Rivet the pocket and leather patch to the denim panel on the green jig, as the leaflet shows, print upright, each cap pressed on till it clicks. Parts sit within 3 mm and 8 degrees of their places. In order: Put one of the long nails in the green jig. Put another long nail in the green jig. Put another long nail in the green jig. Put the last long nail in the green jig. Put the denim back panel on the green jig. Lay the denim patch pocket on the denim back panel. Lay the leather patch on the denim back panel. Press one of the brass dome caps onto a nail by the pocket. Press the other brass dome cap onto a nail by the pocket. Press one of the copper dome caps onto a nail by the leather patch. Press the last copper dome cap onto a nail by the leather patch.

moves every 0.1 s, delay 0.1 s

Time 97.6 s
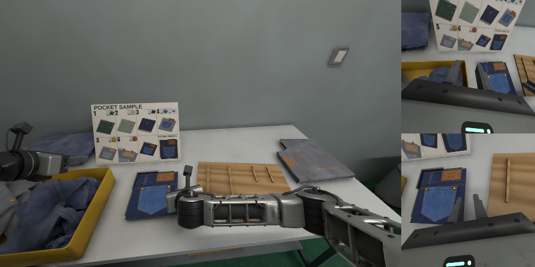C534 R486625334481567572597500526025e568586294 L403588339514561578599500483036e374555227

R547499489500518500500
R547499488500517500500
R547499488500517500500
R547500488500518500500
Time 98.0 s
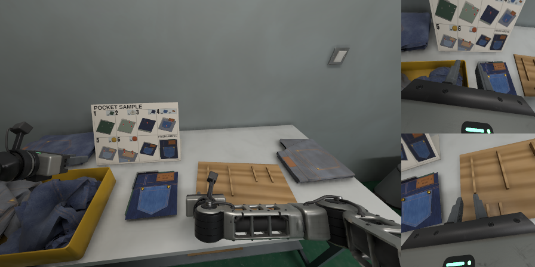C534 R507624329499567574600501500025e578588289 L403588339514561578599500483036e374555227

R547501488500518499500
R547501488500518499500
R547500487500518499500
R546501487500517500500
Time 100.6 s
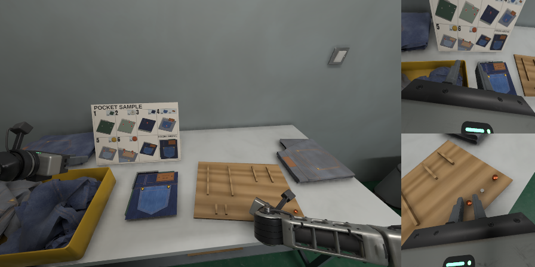C534 R566635324546567559579500438022e608580270 L403588339513561578599500483036e374555227

hold
hold
R499498500
R496486501
R491475503500499500496
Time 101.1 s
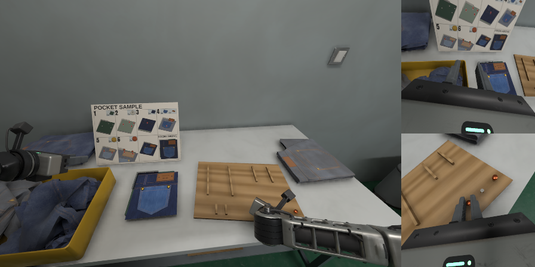C534 R566635324546567559579500439012e607580270 L403588339513561578599500483036e374555227

R480479507500493500508
R469489510500487500500
R461493513500484500500
R456494514500483500500
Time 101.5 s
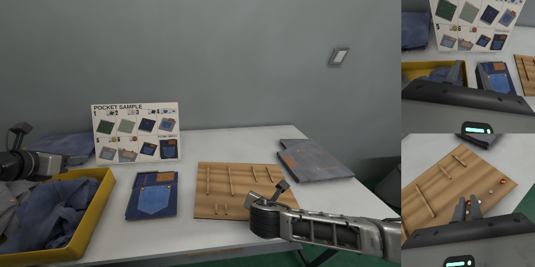C534 R558627327539567563585500447012e605580274 L403588339513561578599500483036e374555227

R454495514500483500500
R454495514500483500500
R454495513500483500500
R454496513500483500500
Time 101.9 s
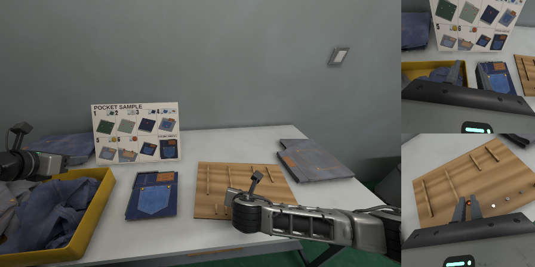C534 R538625333522567571595500470012e596584280 L403588339513561578599500483036e374555227

R454497513500482501500
R454498513500482501500
R454499512500483501500
R454499512500483500500
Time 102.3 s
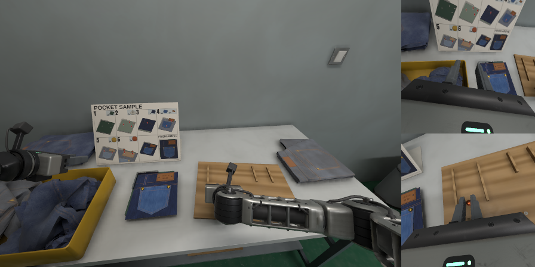C534 R517623339503567574600500496012e587585287 L403588339513561578599500483036e374555227

R454500512500483500500
R455501512500483501500
R455501511500483501500
R454501511500483500500
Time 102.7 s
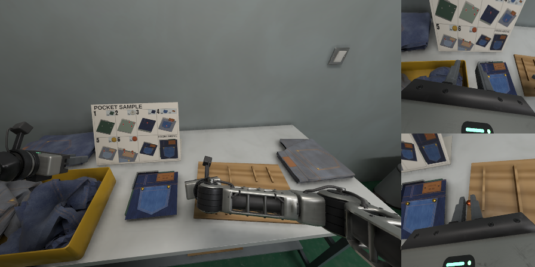C534 R497623344484567573598500522012e577584293 L403588339513561578599500483036e374555227

R454501511500482500500
R455502511500482501500
R458502510500484501500
R461502509499486500500
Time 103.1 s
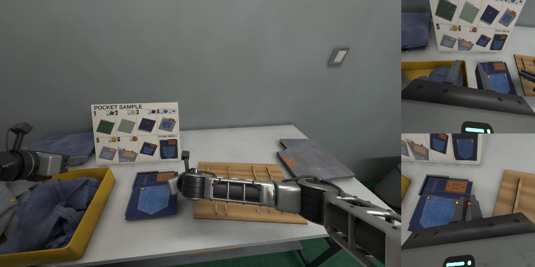C534 R477624349465567566588500547012e566581298 L403588339513561578599500483036e374555227

R467502508499488500500
R475501506500490500500
R487501503500494500500
hold
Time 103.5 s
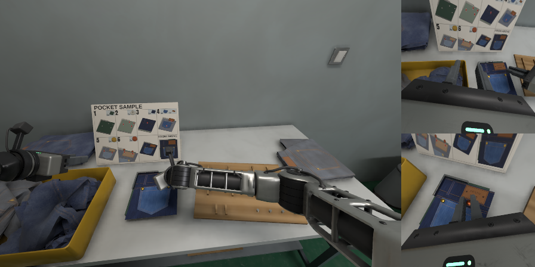C534 R462625353454567558578500563012e556578302 L403588339513561578599500483036e374555227

R500500500
hold
R499501502
R493507508
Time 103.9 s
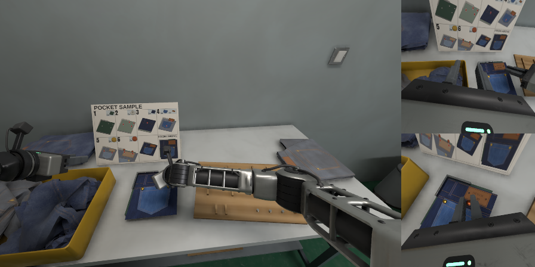C534 R461625353453567557577500564012e556577302 L403588339514561578599500483036e374555227

R487513515
R486515517
R487514516
R491512511
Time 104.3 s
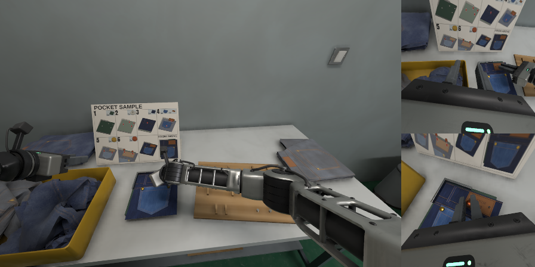C534 R456630359453567557577500564012e548577302 L403588339513561578599500483036e374555227

R496510506
R499508502
R500506500
R500505500
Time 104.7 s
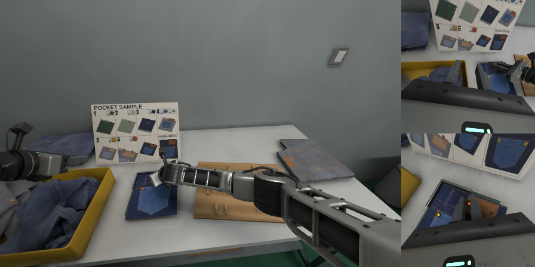C534 R454634362453567557577500564012e542578301 L403588339513561578599500483036e374555227

R500504500
R500503499
hold
hold
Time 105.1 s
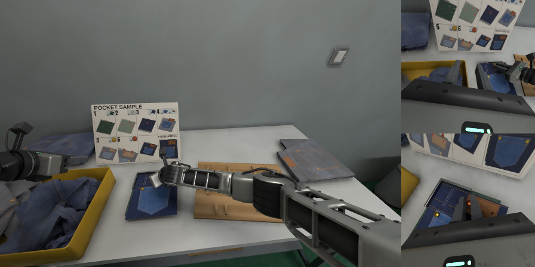C534 R454635362452567557577500564012e542578300 L403588339513561578599500483036e374555227

R500502500500500500490
hold
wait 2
R501503500
R501505499
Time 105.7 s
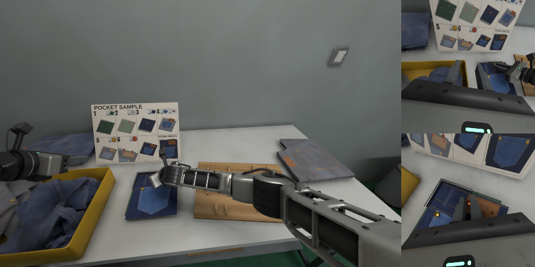C534 R453635362452566558577500564012e542578300 L403588339513561578599500483036e374555227

R501508499
R502511499
R502514499
R502514499
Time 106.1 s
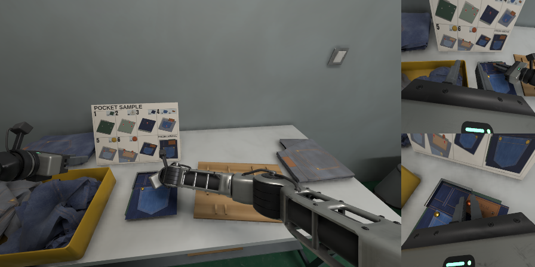C534 R453635362452565558577500564012e542579300 L403588339513561578599500483036e374555228

R502513499
R502510499
R502507499
R501505500
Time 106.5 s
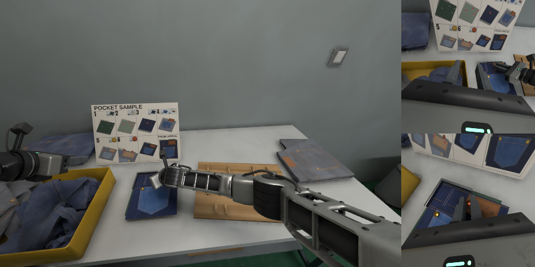C534 R453635362451565558577500564012e542579300 L403588339513561578599500483036e374555228

R501503500
R501502500
hold
hold
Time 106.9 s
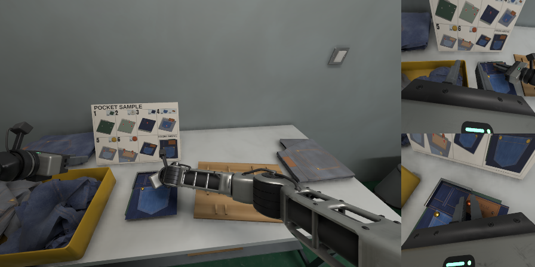C534 R453635362452566558577500564012e542578300 L403588339514561578599500483036e374555227

R501502500499500500512
hold
hold
hold
R504495498
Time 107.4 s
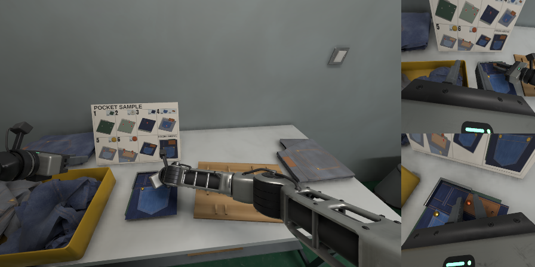C534 R454636362452567557577500564024e542578300 L403588339513561578599500483036e374555227

R509483493
R520479490500505500500
R532486488500511500500
R542493486500515500500
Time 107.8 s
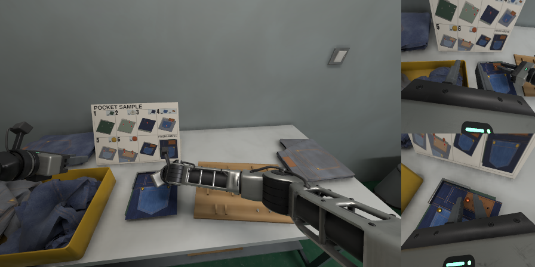C534 R458630359454567558579500562024e549578301 L403588339514561578599500483036e374555227

R547494485500517500500
R550495484500517500500
R551495483500517499500
R551495483500517499500
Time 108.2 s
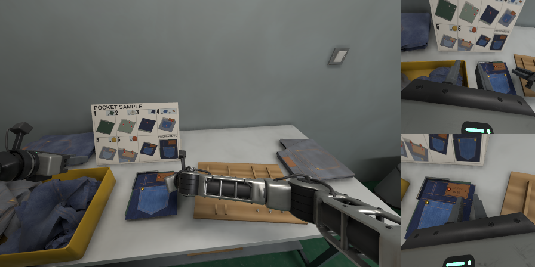C534 R478627352469567568591500542024e565582298 L403588339514561578599500483036e374555227

R550495483500517500500
R551497483500518500500
R551498483500518500500
R551498483500517500500
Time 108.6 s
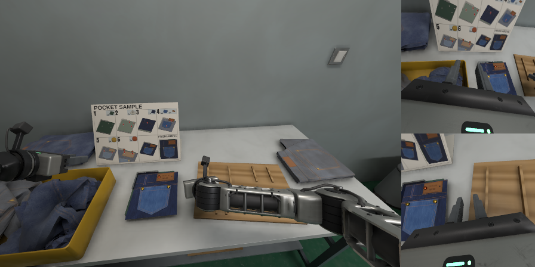C534 R500625344487567573599500517024e579584292 L403588339514561578599500483036e374555227

R552498482500517499500
R552499481500518499500
R551500481500518500500
R551500482500517500500
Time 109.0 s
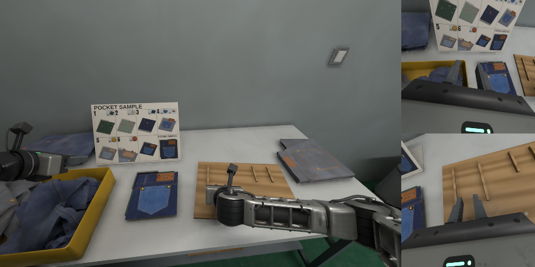C534 R523624336506567574600500491024e591584285 L403588339514561578599500483036e374555227

R551500482500517499500
R551501481500517499500
R551501480500517500500
R551501480500517500500
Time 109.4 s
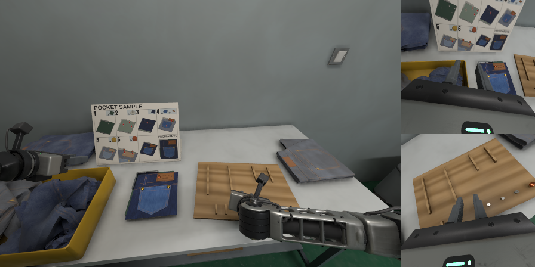C534 R545624328525567570594500467024e602581277 L403588339514561578599500483036e374555227

R550501480499517499500
R547501482500516499500
R542502483500515500500
R536502485500513500500
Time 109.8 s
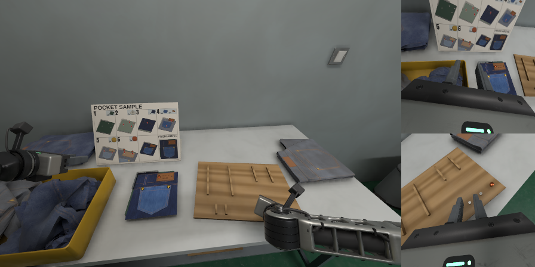C534 R567624319542567562583500444024e613574269 L403588339514561578599500483036e374555227

R529501488500510500500
R520500492500507500500
hold
hold
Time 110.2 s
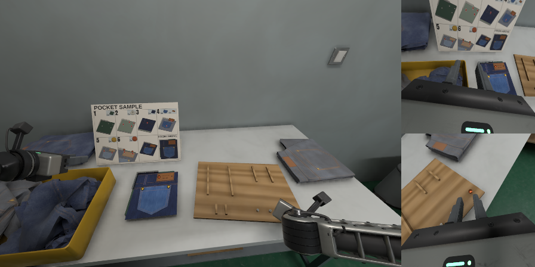C534 R580625314550567555573501432024e619567264 L403588339514561578599500483036e374555227

hold
hold
R508509508500502500500
R515518515500504500500
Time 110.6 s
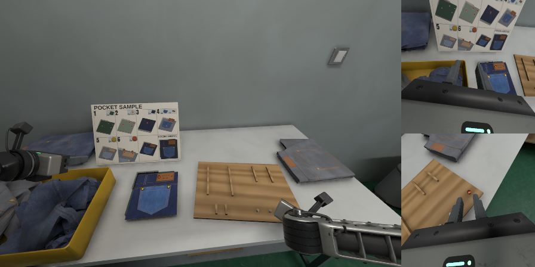C534 R581625314551567554573500431024e619567264 L403588339513561578599500483036e374555227

R516520516
R513519514500501500500
R511515511
R507510507
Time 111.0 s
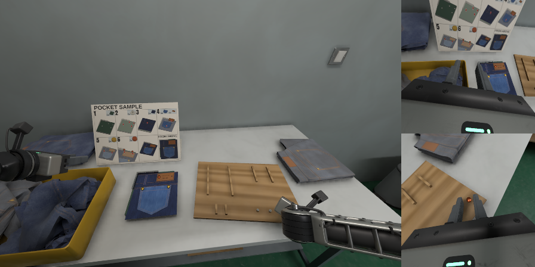C534 R587634321553567552570500428024e618568264 L403588339514561578599500483036e374555227

R504505504
hold
hold
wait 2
R500500500500500500486
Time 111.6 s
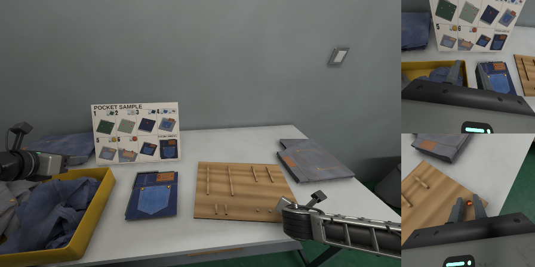C534 R589636323553567552570500429024e618568264 L403588339513561578599500483036e374555227

hold
hold
hold
R499498500
R495486501
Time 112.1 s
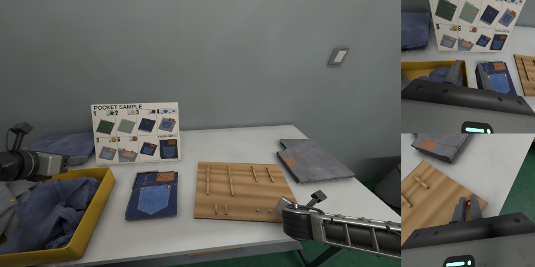C534 R589636323553567552570500429012e618568264 L403588339513561578599500483036e374555227

R490474503500499500500
R478478507500493500500
R466489511500486500500
R457494514500483500500
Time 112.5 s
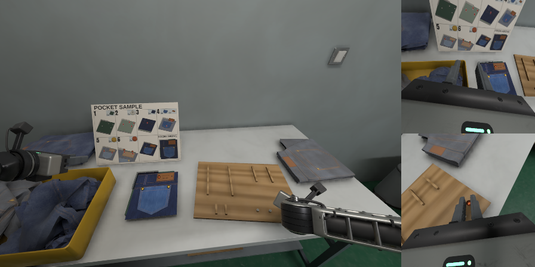C534 R584628324550567555573500432012e618567266 L403588339513561578599500483036e374555227

R452494515500482500500
R450495515500482500500
R450495515500482500500
R450496515500482500500
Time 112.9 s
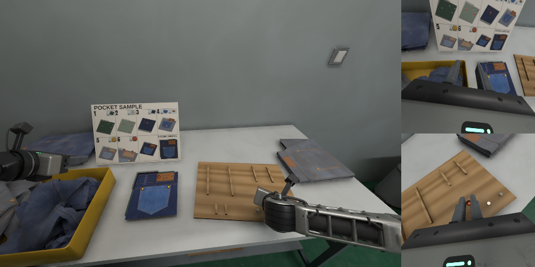C534 R563625331534567566589500454012e611574271 L403588339513561578599500483036e374555227

R450496515500482500500
R450497514500482500500
R450498514500482501500
R450499513500482501500
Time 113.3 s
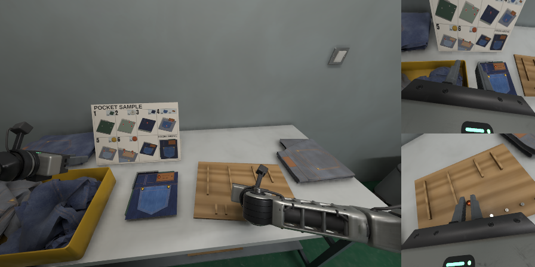C534 R541623337516567573598499479012e602580279 L403588339513561578599500483036e374555227

R450500513500483500500
R450500513500483500500
R450500513500482501500
R451501512500482501500
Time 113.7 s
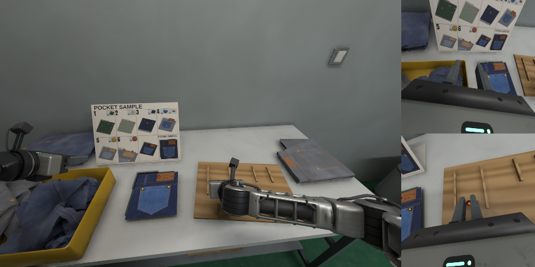C534 R519623343496567574600499506012e591583286 L403588339513561578599500483036e374555227

R450501512500482500500
R450502512500482500500
R451502512500482501500
R454502511500483501500
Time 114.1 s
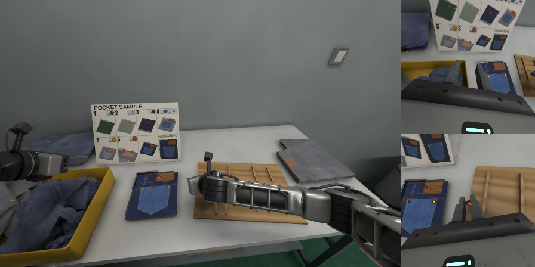C534 R496624349476567570594499533012e580583293 L403588339513561578599500483036e374555227

R458501510500485501500
R465502508500487500500
R474502506500490500500
R486501503
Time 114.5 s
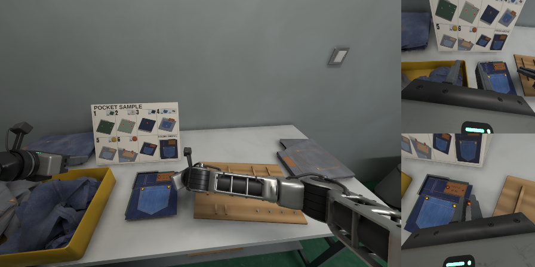C534 R478625353460567563584499554012e569580299 L403588339513561578599500483036e374555227

hold
R500500500500499500500
hold
hold
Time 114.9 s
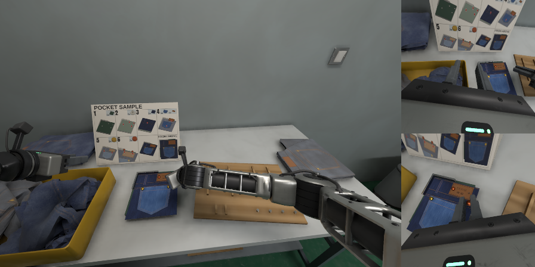C534 R474625354457567561582500558012e566579300 L403588339513561578599500483036e374555227

R494507508
R488513517
R486515519
R488514517
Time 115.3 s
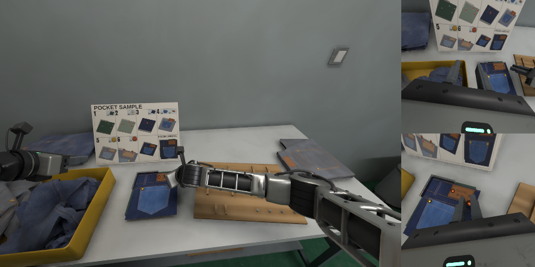C534 R471628358457567561582500558012e562580300 L403588339513561578599500483036e374555227

R492512511
R496510506
R498508502
R500506500
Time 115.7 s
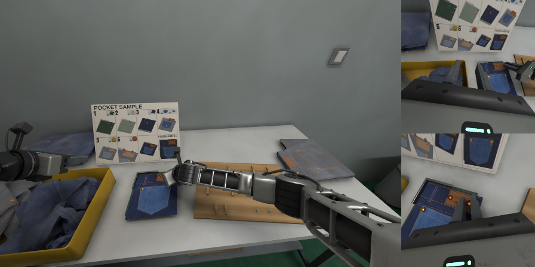C534 R468633363457567561582500558012e555580300 L403588339513561578599500483036e374555227

R501505500
R500504500
R500503500
hold
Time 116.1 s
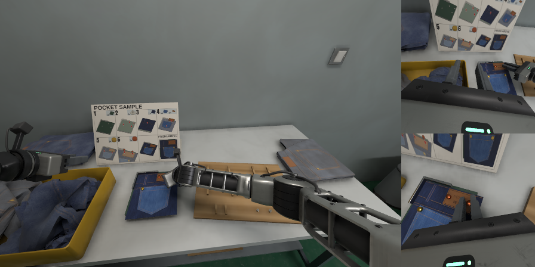C534 R467635363457566561582500558012e554581300 L403588339513561578599500483036e374555227

hold
R501503499499500500494
R501503499499500500494
R500503500499500500494
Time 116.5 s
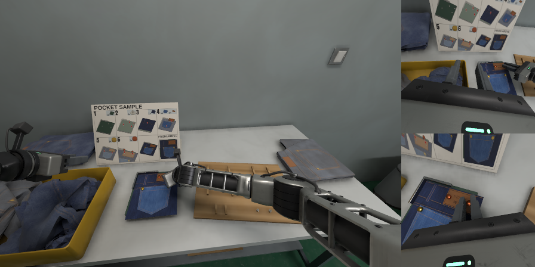C534 R467635363457566561581500558012e554581300 L403588339513561578599500483036e374555227

hold
R501504499
R501507499
R501510499
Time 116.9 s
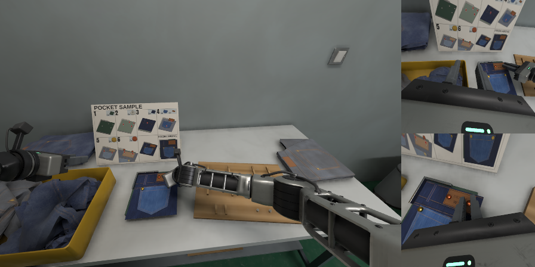C534 R467635363456566561581500558012e554581300 L403588339513561578599500483036e374555227

R502513498499501499500
R502514498
R502514498
R502512499
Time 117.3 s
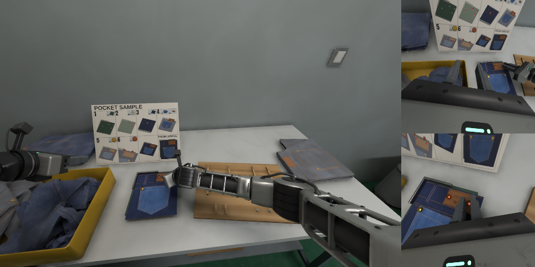C534 R467635364456565562582500558012e554582300 L403588339513561578599500483036e374555228

R502509499
R501506499
R501504499
R501503500
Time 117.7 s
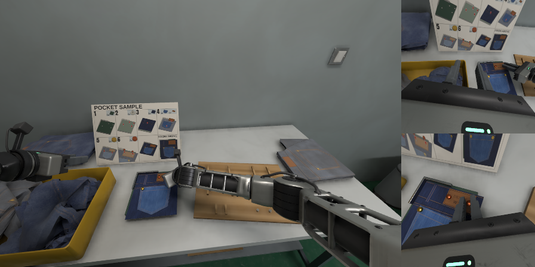C534 R467635363457566561582500558012e554581299 L403588339514561578599500483036e374555227

hold
hold
R501503500499500499512
hold
